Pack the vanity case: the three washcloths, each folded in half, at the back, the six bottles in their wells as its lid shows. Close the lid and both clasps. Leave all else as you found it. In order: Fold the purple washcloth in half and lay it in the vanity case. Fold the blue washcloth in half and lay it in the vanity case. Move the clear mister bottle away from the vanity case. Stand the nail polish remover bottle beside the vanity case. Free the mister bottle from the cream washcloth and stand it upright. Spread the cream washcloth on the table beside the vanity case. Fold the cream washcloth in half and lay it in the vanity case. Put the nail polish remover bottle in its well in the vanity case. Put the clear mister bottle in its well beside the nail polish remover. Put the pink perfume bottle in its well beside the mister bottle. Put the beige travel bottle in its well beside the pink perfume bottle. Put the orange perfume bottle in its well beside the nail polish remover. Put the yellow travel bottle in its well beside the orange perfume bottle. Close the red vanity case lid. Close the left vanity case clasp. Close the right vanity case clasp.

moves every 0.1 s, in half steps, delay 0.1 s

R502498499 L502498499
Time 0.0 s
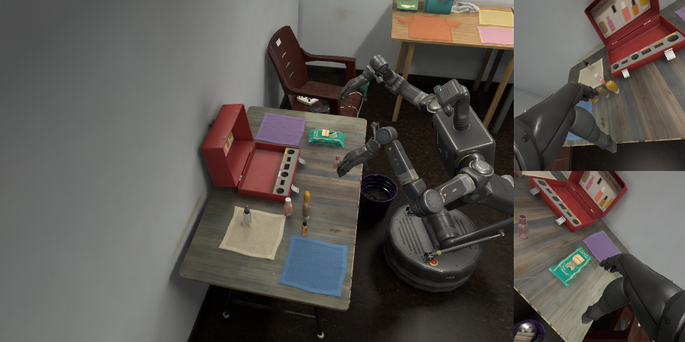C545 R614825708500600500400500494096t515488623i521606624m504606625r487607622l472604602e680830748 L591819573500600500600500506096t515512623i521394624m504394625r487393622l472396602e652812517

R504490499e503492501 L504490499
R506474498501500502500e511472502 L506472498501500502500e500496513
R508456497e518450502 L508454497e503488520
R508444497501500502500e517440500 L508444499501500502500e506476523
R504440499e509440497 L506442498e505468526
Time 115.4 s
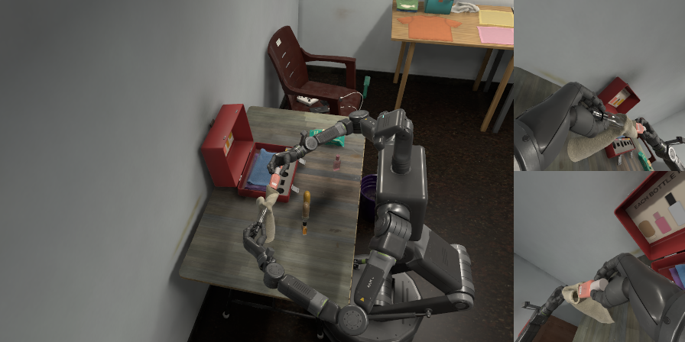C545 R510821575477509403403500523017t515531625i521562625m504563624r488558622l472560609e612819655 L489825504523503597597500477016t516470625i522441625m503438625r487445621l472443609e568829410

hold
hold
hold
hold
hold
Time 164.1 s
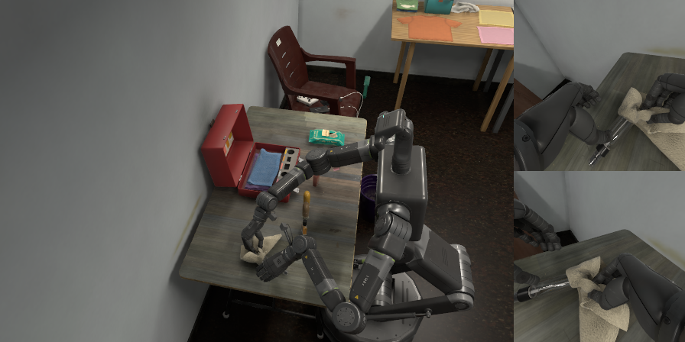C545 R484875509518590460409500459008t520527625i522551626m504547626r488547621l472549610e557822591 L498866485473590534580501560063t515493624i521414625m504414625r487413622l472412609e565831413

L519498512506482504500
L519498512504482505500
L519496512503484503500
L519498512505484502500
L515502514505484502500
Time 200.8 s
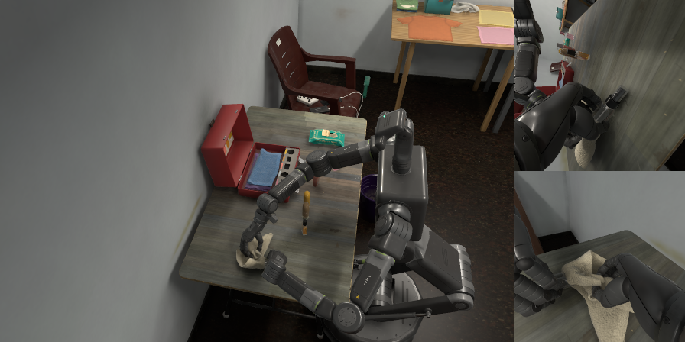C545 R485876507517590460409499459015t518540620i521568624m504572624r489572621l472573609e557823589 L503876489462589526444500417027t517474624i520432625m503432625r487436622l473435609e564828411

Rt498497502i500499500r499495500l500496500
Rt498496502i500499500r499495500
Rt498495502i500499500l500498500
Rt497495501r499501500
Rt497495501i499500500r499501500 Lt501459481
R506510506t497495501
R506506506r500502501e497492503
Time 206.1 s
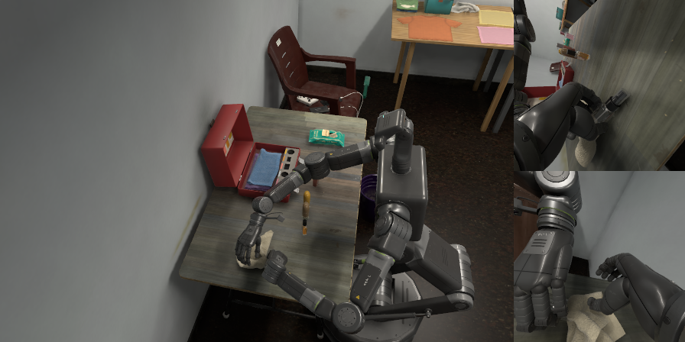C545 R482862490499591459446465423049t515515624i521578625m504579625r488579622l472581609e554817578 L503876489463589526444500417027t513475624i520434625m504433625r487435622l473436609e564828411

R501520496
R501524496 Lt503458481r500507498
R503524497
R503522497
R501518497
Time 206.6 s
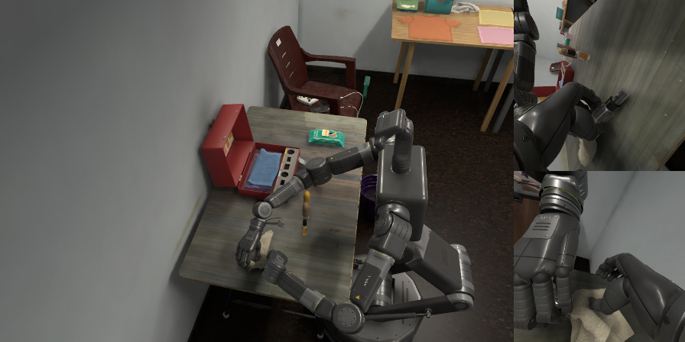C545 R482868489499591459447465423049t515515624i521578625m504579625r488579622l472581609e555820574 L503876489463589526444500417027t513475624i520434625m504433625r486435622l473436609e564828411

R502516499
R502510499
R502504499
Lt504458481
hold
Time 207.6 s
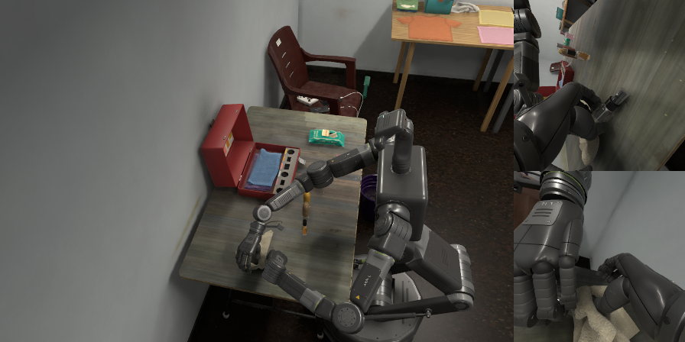C545 R482872489499591459447465423039t515520624i521573625m504574625r488574622l472576609e556822570 L503876489463589526444500417027t513475624i520434625m504433625r486435622l473436609e564828411

Ri500496500m500496500r500495500l500495500
Rt500503500i500496500m500496500r500495500l500495500
Rt500504500i500496500m500496500r500495500l500495500
Ri500496500m500496500r500495500l500495500
Rt500504500i500496500m500496500r500495500l500495500
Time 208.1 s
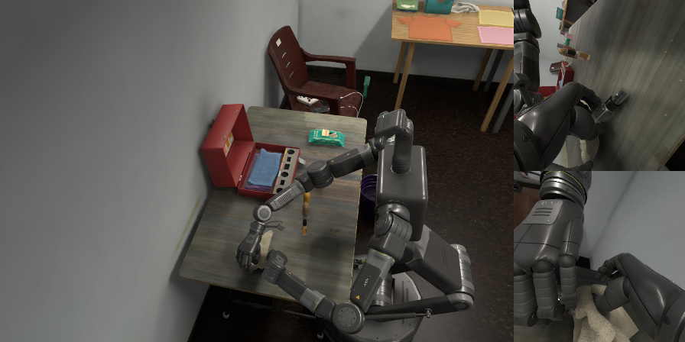C545 R482872489499591459447465423028t515525624i521567625m505568625r488566622l472568609e556822571 L503876489463589526444500417027t513475624i520434625m504433625r486435622l473436609e564828411

Rt500504500i500496500m499496500r500495500l501495500
Rt500504500i500496500m499496500r500495500l501495500 Lt505458481
Rt500504500i500496500m500496500r500495500l500495500
Rt500505500i500495500m500495500r500495500l500495500
Rt500505500i500495500m500495500r500495500l500495500
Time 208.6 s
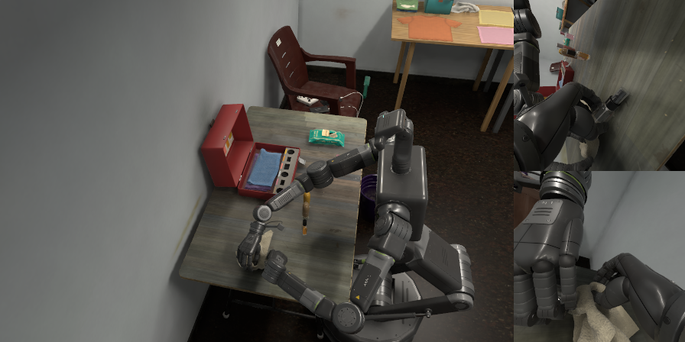C545 R482872489499591459447465423017t515529624i521561625m504562625r488559622l472561609e556822571 L503876489463589526444500417027t515475624i520433625m504433625r486436622l473436609e564828411

Rt500505500i500495500m500495500r500495500l500495500
Rt500505500i500495500m500495500r500494500l500495500
Rt500505500i500495500m500495500r500494500l500495500
Rt500506500i500494500m500495500r500494500l500495500
Rt500507499i500494499m500495500l500495500
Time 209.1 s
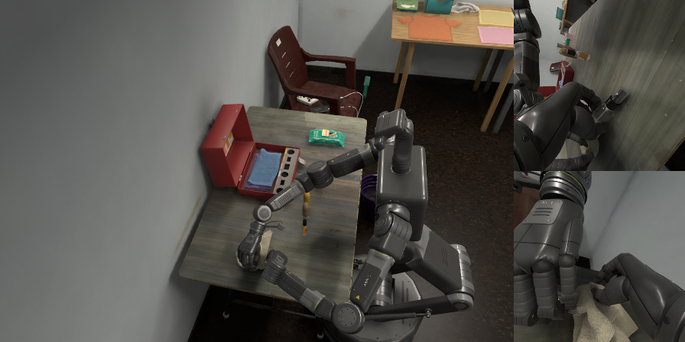C545 R482872489499591459447465423005t515534625i522554626m504554626r488550622l472553609e556822571 L503876489463589526444500417027t515475624i520433625m504433625r486436622l473436609e564828411

Rt500509499i499492498m500494500
Rt500505498i499495498
Rt501521493i498488496m501494497
Rt504538483i497479491m501490494
Rt506550472i497473486m502487492
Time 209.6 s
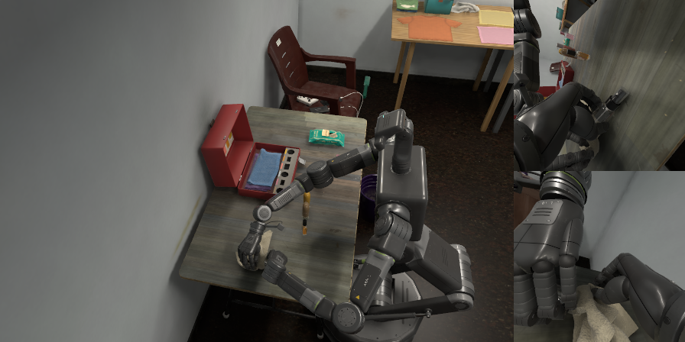C545 R482872489499591459447465423001t515534626i521551626m504550626r488547622l472549609e556822571 L503876489463589526444500417027t515475624i520433625m504433625r486436622l473436609e564828411

R503498501
R503500501t507548472
R503502503i496472485
R505504502
R505504502m504487493
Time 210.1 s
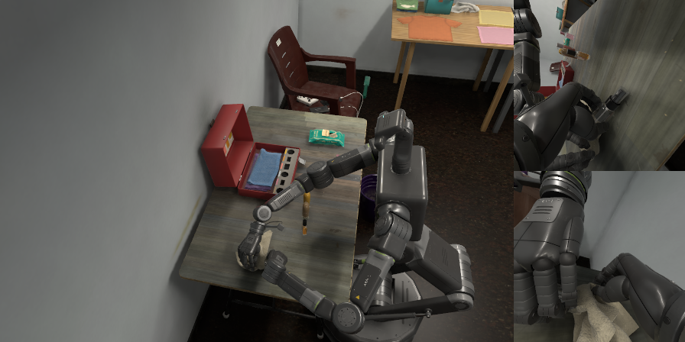C545 R482873489499591459447465423000t514538625i522552626m502549626r488547622l472549609e557822570 L503876489463589526444500417027t515475624i520433625m504433625r486436622l473436609e564828411

R503504503e499496496
R503504503e497494497
Lt502458481i501523492r501506498
Rt507547472
hold
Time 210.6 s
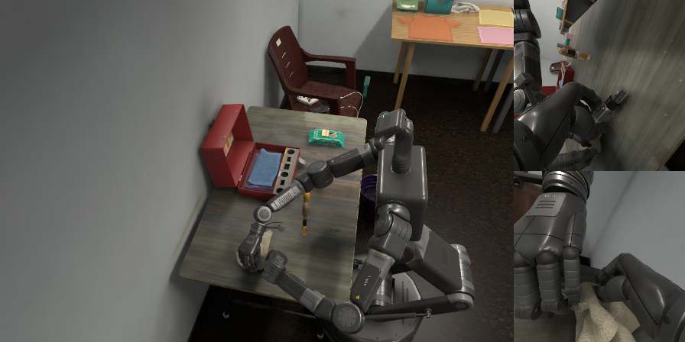C545 R482874489499591459447465423000t514538625i522553626m502550626r488547622l472549609e556822571 L503876489463589526444500417027t515476624i523434625m504433625r487437622l473436609e564828411

Li498520493
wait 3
R503498501
hold
R503498501
hold
Li497520493m500514495
hold
hold
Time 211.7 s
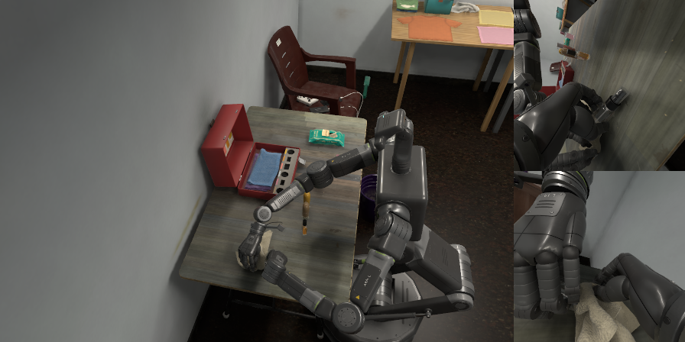C545 R482874489499591459447465423000t514539625i522553626m502550626r488547622l472549609e556822571 L503876489463589525444500417027t515475624i523434625m504433625r487437622l473436609e564828411

Li498522492m500514494r501506498
hold
hold
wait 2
R503498503
R502498506500502500500
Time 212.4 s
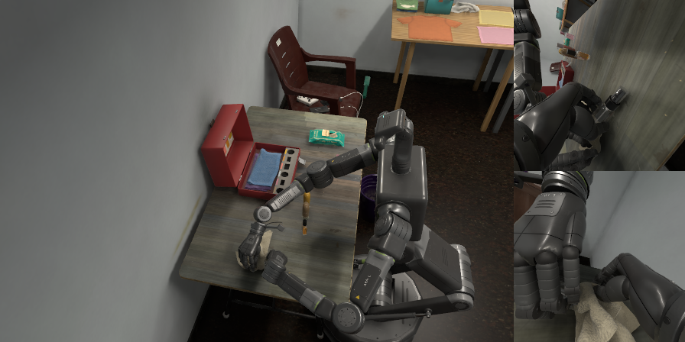C545 R482874489499591459447465423000t514539625i522553626m502550626r488547622l472549609e556822571 L503876489463589526444500417027t515475624i521433625m503433625r487437622l473436609e564828411

R502498506
R502496506500502500500
R503496508500502500500
R503496508
R503496508500502500500
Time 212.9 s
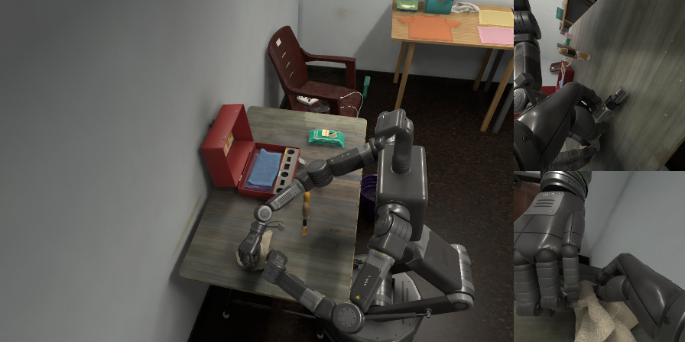C545 R482874491498591459445465424000t514539625i522553626m502550626r488547622l472549609e556822573 L503876489463589526444500417027t515475624i521433625m503433625r487437622l473436609e564828411

R503496508
R503496508499502498500
R503496508499502498500
R503496508500502500500
R503496508500502500500
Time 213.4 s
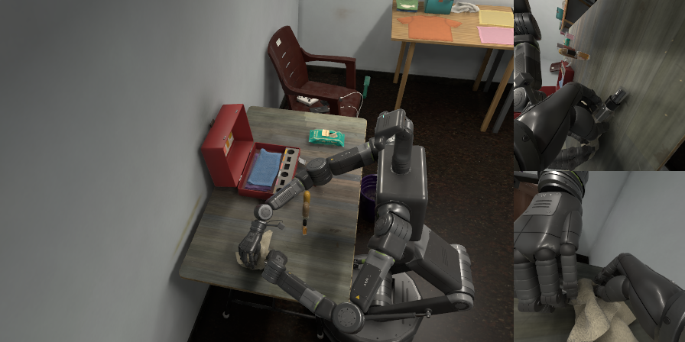C545 R482874492499591459444466425000t514539625i522553626m502550626r488547622l472549609e556822576 L503876489463589526444500417027t515475624i521433625m503433625r487437622l473436609e564828411

R501496508500502500500
R501496508500502500500
R503496508500502500500
R505496507500502500500
R503496508500502500500
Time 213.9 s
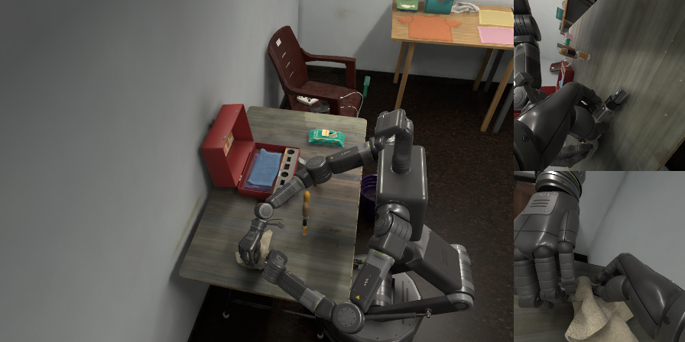C545 R482874494498591459442466426000t514539625i522553626m502550626r488547622l472549609e556822578 L503876489463589526444500417027t515475624i521433625m503433625r487437622l473436609e564828411

R503496508499504498500
R503496508
R503498508 Lt501458481
R503498508502502499500
R505498507
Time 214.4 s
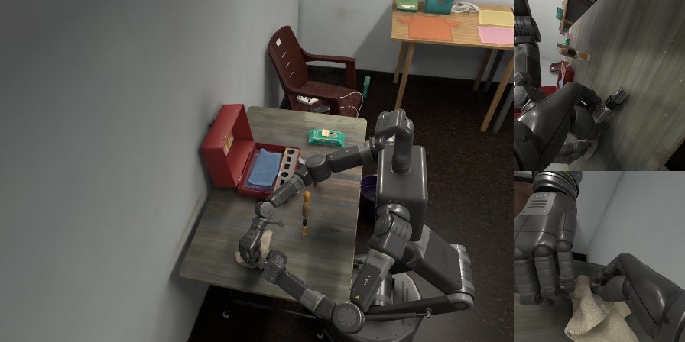C545 R482874496498591459440466427000t514539625i522553626m502550626r488547622l472549609e556822581 L503876489463589526444500417027t515475624i521434625m503433625r487437622l473436609e564828411

R503496508500502500500
R503496508
R503496508500502500500
R503496508
R503496508499502498500
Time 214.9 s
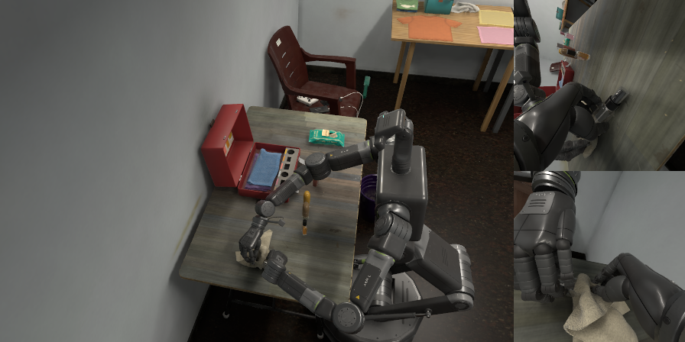C545 R482873497498592460439467428000t514539625i522553626m502550626r488547622l472549609e555821583 L503876489463589526444500417027t515475624i521434625m503433625r487437622l473436609e564828411

R503498508
R503498508500502500500
R503498508500502500500
R503496508500502500500
R503496508500502500500
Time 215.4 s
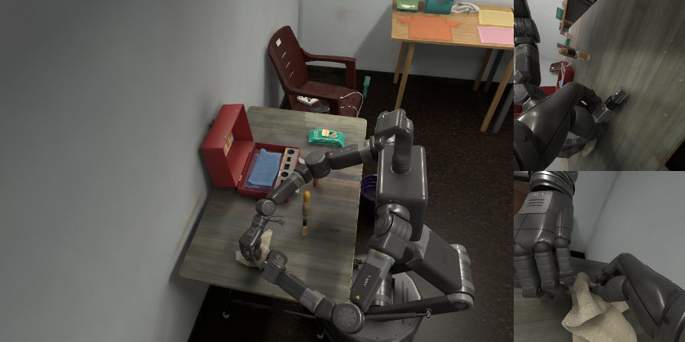C545 R482873499498592460437467429000t514539625i522553626m501550626r488547622l472549609e555821585 L503876489463589526444500417027t515475624i521434625m503433625r487437622l473436609e564828411

R503496508500502500500
R503498508500502500500
R503498508500502500500
R501498508
R501498508502502499500
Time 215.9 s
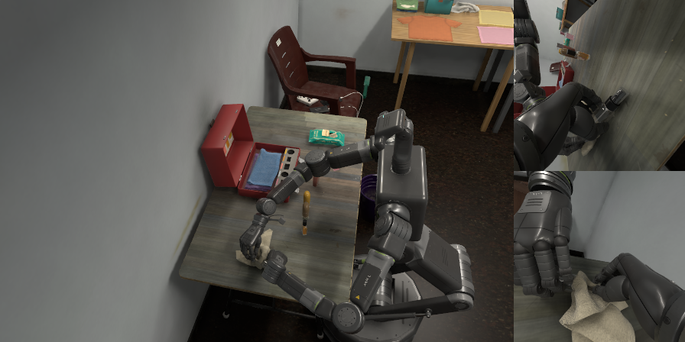C545 R482873500497592460436468430000t514539625i522553626m501550626r488547622l472549609e555820587 L503876489463589526444500417027t514475624i521434625m503433625r487437622l473436609e564828411

R501498508501504497500
R501496508
R501498510
Lm502515493
R501498508
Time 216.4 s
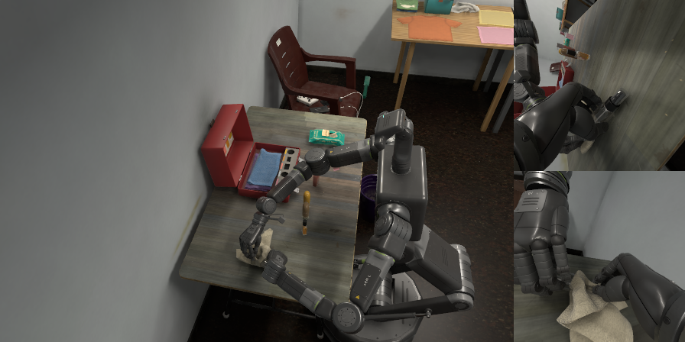C545 R482873502498592460435469431000t514539625i522553626m501550626r488547622l472549609e555820588 L503876489463589526444500417027t513475624i521434625m503433625r487436622l473436609e564828411

R501498508500502500500
R499498511
hold
R497498510 Lt506458481
R498498511503502501500
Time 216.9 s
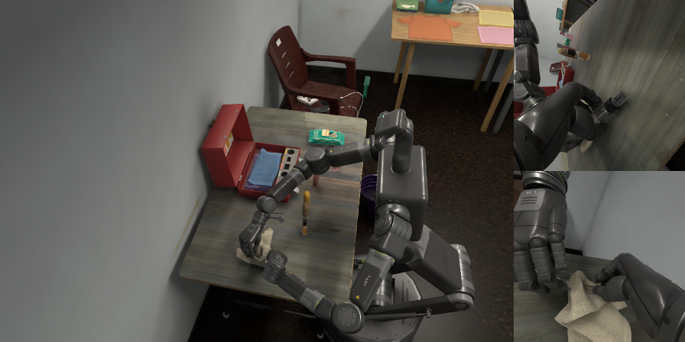C545 R482873503498592460434469432000t514539625i522553626m501550626r488547622l472549609e555820589 L503876489463589526444500417027t511475624i521434625m504432625r487434622l473436609e564828411

R498498511
R498498511
R496498512500502500500 Lt508458481
R496498514
R494498515e498492501
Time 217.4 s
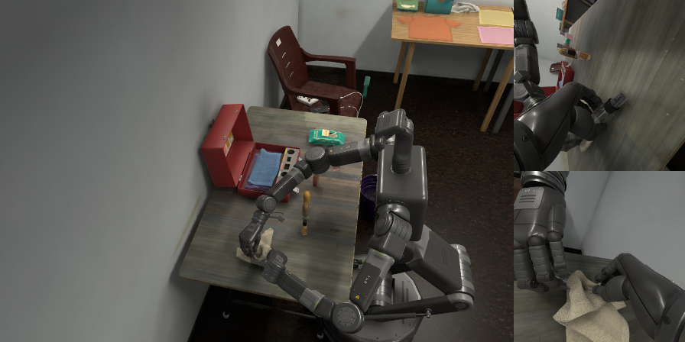C545 R481873504497592461433469432000t514539625i522553626m501550626r488547622l472549609e555819590 L503876490463589526444500417027t511475624i521434625m505432625r487434623l473436609e564828412

R494498515502502499500e498492501 Lt510458481
R494498513e498496501
R494500515e501498502
R493498517501504502500e501498504 L505498496
R493498517e501498504 Lt511458481m500517492
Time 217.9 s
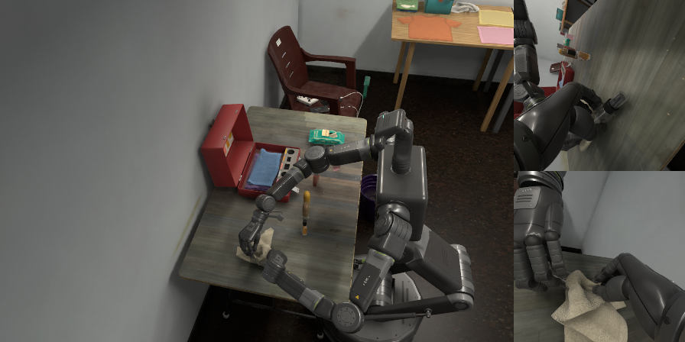C545 R481873505498592461433470433000t514539625i522553627m501550626r488547622l472549609e555818590 L502876490462589526444500417027t510475624i521435625m505432625r487433623l473436609e564828412

R493500517e501500502
R491500518503502501500e499500503 Lt513458481i499520493
R491498518
Rm504486492
R491498518
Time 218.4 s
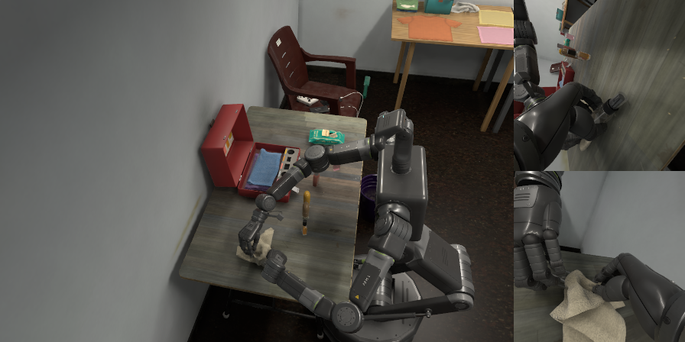C545 R481873506498592461432470433000t514540625i523554627m501550626r488547622l472548609e555818591 L502876490462589526444500417027t511475624i522435625m504432625r487433623l473436609e564828412

Lt514457481r502510496
hold
hold
Ri495469484 Lt514457480r501508497
R489498518
hold
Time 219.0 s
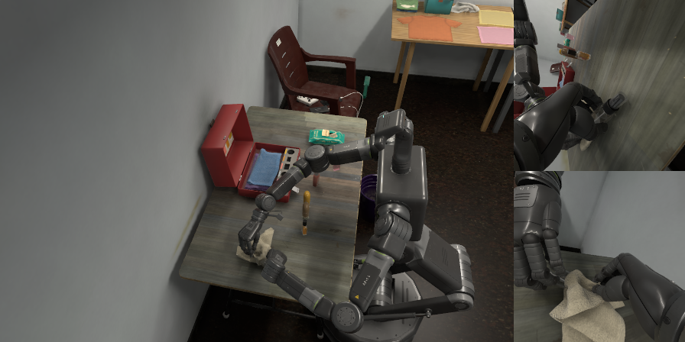C545 R480873506498592461432470433000t515540625i523554627m503550626r488547622l472549609e555818591 L502875490462589526443500418027t511475624i522435625m504432625r488434622l473436609e564828412

R489500518
R489500518 Lt515457480r500507498
R490498520
R490498520
R488498521 Lt516457479
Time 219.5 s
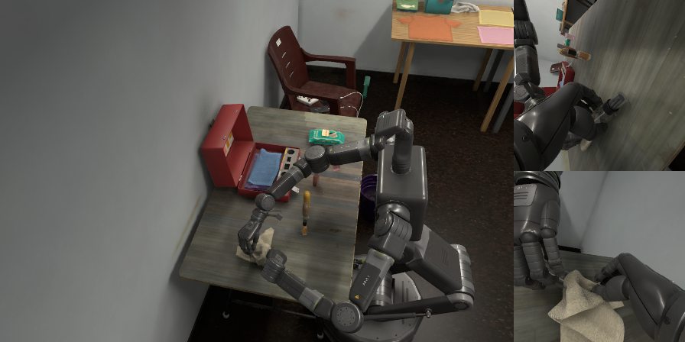C545 R480873507498592461432470433000t515540625i523554627m503550626r488547622l472548609e555818591 L502875490462589526443500418027t511475624i522435625m504431625r487434622l473436609e564828412

hold
R488498521
hold
Lt517457479r501508497
hold
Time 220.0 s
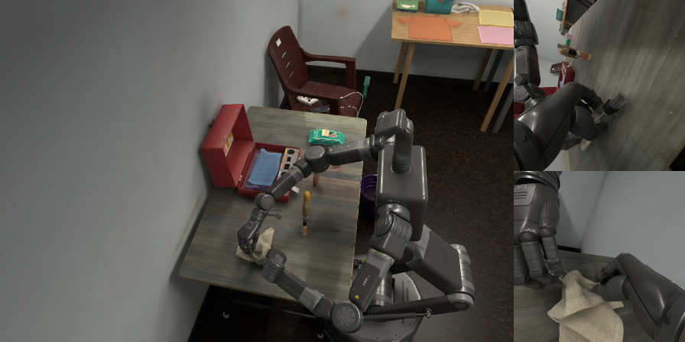C545 R480873507498592461432470433000t515540625i523554627m503550626r488547622l472549609e555818590 L502875490462589526443500418027t512475624i522435625m504431625r487434622l473436609e563828412

hold
hold
hold
Lr500506498
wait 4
R488498521
R486498522
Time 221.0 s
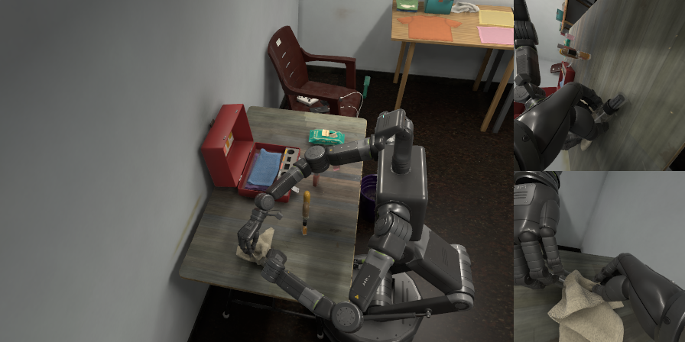C545 R480873507498592461432470433000t515540625i523554627m503550626r488547622l472549609e555819590 L502875490462589527443500418028t514475624i522434625m504431625r487434622l473436609e563828412

R486498522 Lt506457480i498522492m500514496
R487498524
R487498524
R488498521 Lt513458481m501516494
R488498519
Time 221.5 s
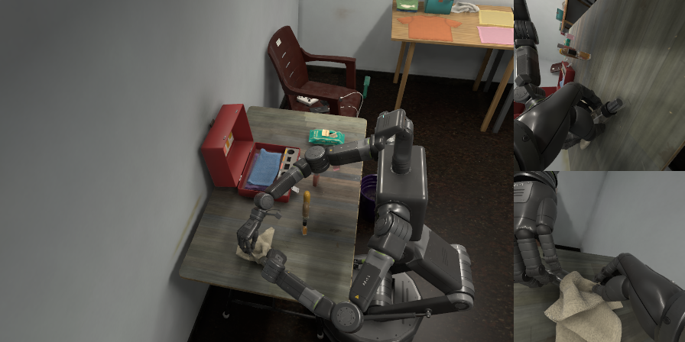C545 R479873508498592461432470433000t515540625i523554627m503550626r488547622l472549609e555819590 L502875490462589526444500417027t506474623i520435625m503430626r486431622l473436609e564828412

R488498519 Lt516458481m501517493
R486498522
hold
Lt512458481m501516494r501507498
hold
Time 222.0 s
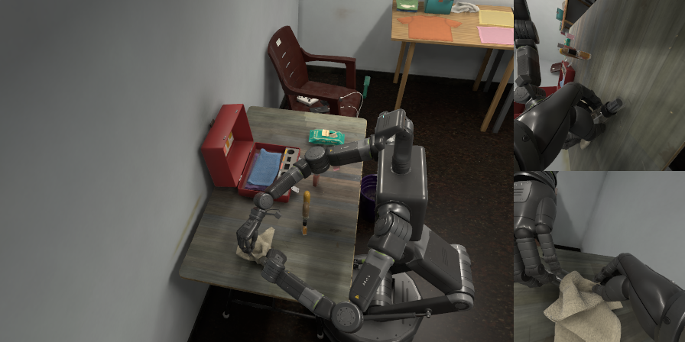C545 R479873508498592461432470433000t515540625i523554627m503550626r488547622l472549609e555819590 L502875490462589526444500417027t506474623i520435625m503430626r486431622l473436609e564828412

hold
hold
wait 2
Lt516458481
hold
hold
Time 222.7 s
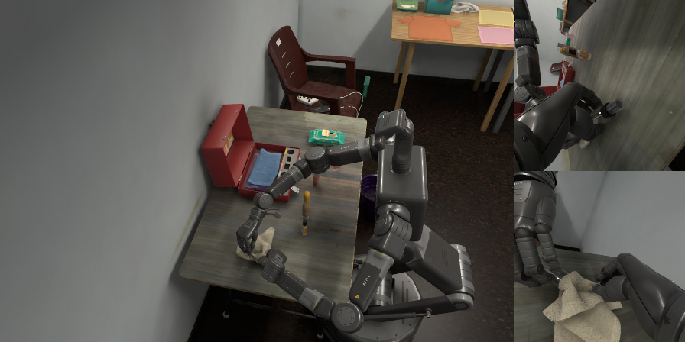C545 R479873508498592461432470433000t515540625i523554627m503550626r488547622l472549609e555819590 L502875490462589526444500417027t505474623i520435625m503429626r486430622l473436609e564828412

R491498516t505540477i495473487m502489493r499502500l499503500
R496498512t502517492i498492496m501504498r500508500l498511501
R497498510t500489499i499513499m501515500r498527502l499524501
R500496506t499477500i499519500m501519500r500525500l501525500
R504496501t497473500i498521498m502516499r501517499
R511496490i498511498m501512499r501507498l502507499 Lt507458480i500524490m501514495r501503500
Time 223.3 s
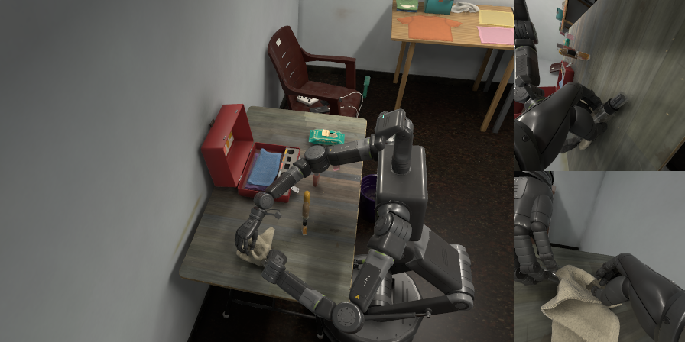C545 R478873509497592461431470434027t516527624i522570627m503567626r487572623l471574610e555818591 L503876489463589526444500417027t514474624i520433626m503431626r487435621l473436609e564828411

Rt499489499i499503499
R506498498t499493499i500499500m500503500r500501500
Rt499495500 Lt504458480i501525490r500503499
Rt500499500r500498500
Rt500509501i500497500m500499500r500495500l500496500 Lt503458480
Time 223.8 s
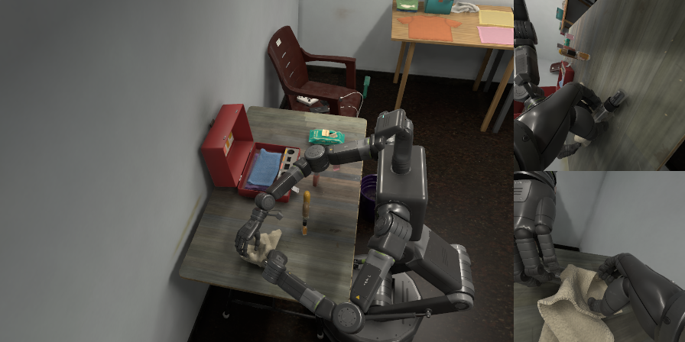C545 R479873508497592462431470434048t515513623i521576625m504576625r487576622l473578610e555818591 L503876489462589526444500417027t514474624i522433625m504431626r487434621l473436609e564828411

Rt501518499i500493499m500497499
R503494501500502500500t501522496i500490498m500495499 Lt503458481
R503490501502502499500t501514497i500493499m500495499r500497500l500496500
R503480501504502499500t500503500m500496500r500495500l500495500
R503472503505504496500t499485503i500507501m500503501r500504500l500503500 Lt503458481i497524491r501504499
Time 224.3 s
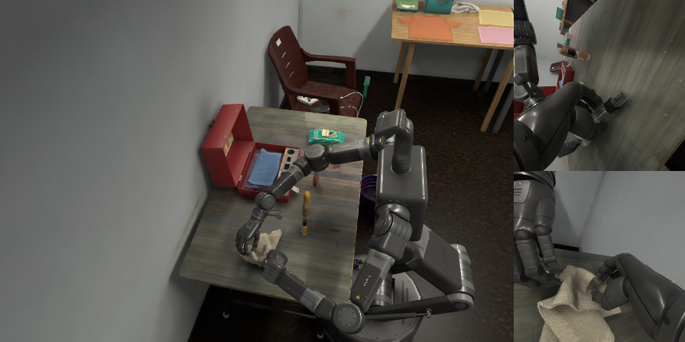C545 R479873508497593462431471434019t516535621i521567624m504571624r487571622l473573610e555817592 L503876489462589526444500417027t512474624i523434625m504431626r487433621l473436609e564828411

R506464504507506495500t499483503i500510501m500506501r500507500l500507500
R508458504509506495500i500508501
R512456504508508493500e489430504 Lt503459481r501503499
R515458507508512493500e491424505
R518458511507516495500e494418506
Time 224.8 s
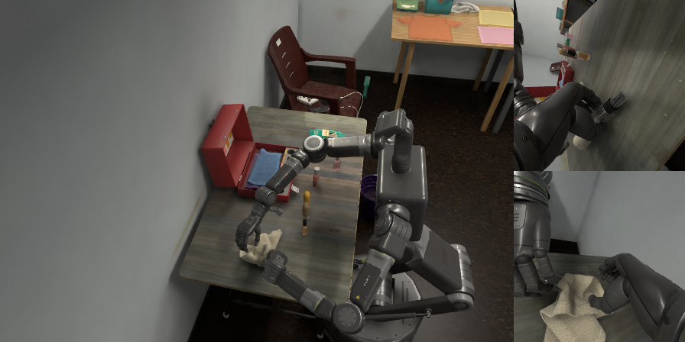C545 R481864509499595468426478436042t515519624i521576625m504576625r487576622l473578610e552804594 L503876489462589526444500417027t511474624i520433625m504431626r488433621l473436609e565827411

R525460510507516495500
R527460512506518494500e501424504
R527460512506520494500e505440507
R525464512504518494500e506460513
R525464510504516494500e505478513 Lt504459481m501515494
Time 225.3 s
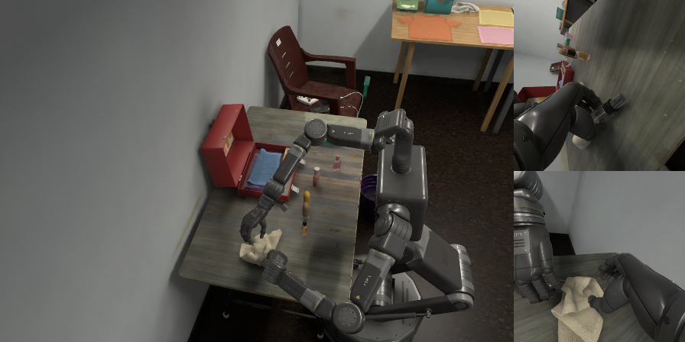C545 R486854512499597475416486448042t515518624i521576625m504576625r487576622l473578610e552783596 L503876489462589526444500417027t509474624i520433625m504430626r488432621l473436609e565827411

R522468509505514496500
R518474509503512497500
R513482506503508497500
R510488503501506497500
hold
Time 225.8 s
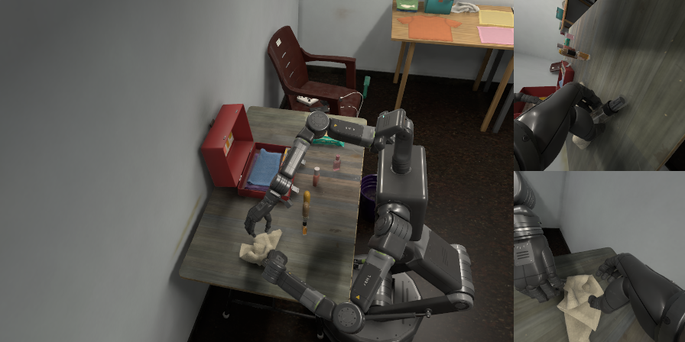C545 R491847514500598478410490458042t515518624i521576625m504576625r487576622l473578610e553777599 L503876489462589526444500417027t507474623i520434625m504430626r488431621l473436609e564827411

R503498501500500500500
hold
hold
L503496501499500498500
L504492499499498496500
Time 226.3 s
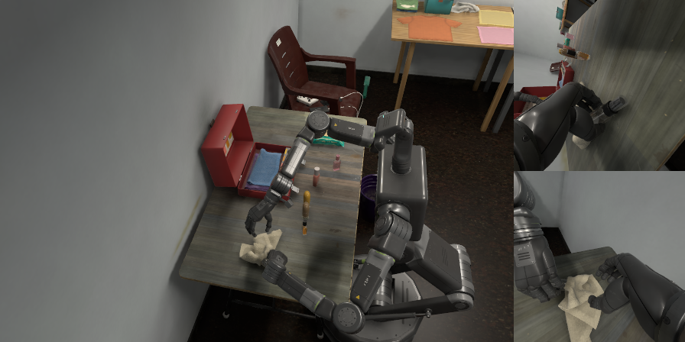C545 R491846514500598478409491459042t515518624i521576625m504576625r487576622l473578610e553776599 L503876489462589526444500417027t506474623i520434625m504430626r488430621l473436609e564827411

L504488499499494492500t507460482r500505499
L505482496501490489500
L506476494501488485500
L506472494502486482500
L506472494504482480500
